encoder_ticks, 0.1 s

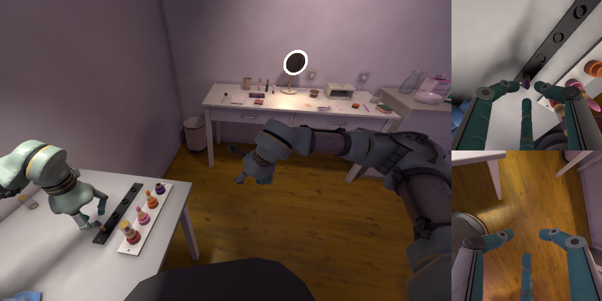R joints 84 41 -82 125 -149 108 -68, 490 -141 150, 39 7 -92, 43 -90 11, 49, tips 0 -33 146, 28 16 146, -28 17 146. L joints 69 65 -69 112 -137 117 -32, 434 359 93, 0 0 -100, 78 -62 0, 29, tips 0 23 146, 19 -11 146, -20 -11 147. Torso joints 320. Base. Camera 110 -10 586, 77 -10 -64, -13 -99 0
3007,2509,1117,3475,358,3282,1271,49,0,-33,146,28,16,146,-28,17,146,2837,2783,1262,3324,491,3377,1682,29,0,23,146,19,-11,146,-20,-11,147,320,0,0,2048

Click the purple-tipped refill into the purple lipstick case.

3007,2509,1117,3475,358,3282,1271,49,0,-33,146,28,16,146,-29,17,146,2803,2779,1261,3318,484,3342,1697,29,0,23,146,19,-11,146,-20,-11,147,320,0,0,2048
